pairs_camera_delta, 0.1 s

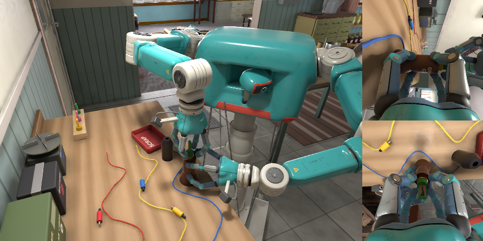R 23 81 647, -1 85 53, 47 -46 75, 36, tips 0 -25 123, 25 0 123, 0 24 123, -24 0 123. L 32 129 672, -95 -11 30, -27 -24 -93, 44, tips 0 29 122, 28 0 123, 0 -28 123, -32 0 122. Base. Camera 521, 1 -85 -53

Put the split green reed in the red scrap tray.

R: position x=+0 y=+2 z=+1 rotation rx=-0.1 ry=+0.0 rz=+0.0 grip=-23 thumb thumb_x=+0 thumb_y=+13 thumb_z=+0 index index_x=-12 index_y=+0 index_z=+0 middle middle_x=+0 middle_y=-12 middle_z=+0 ring ring_x=+12 ring_y=+0 ring_z=+0 | L: position x=+0 y=+1 z=+0 rotation rx=-0.1 ry=+0.0 rz=-0.1 grip=-15 thumb thumb_x=+1 thumb_y=-30 thumb_z=-16 index index_x=-44 index_y=-8 index_z=-32 middle middle_x=+8 middle_y=+46 middle_z=-38 ring ring_x=+41 ring_y=-10 ring_z=-25
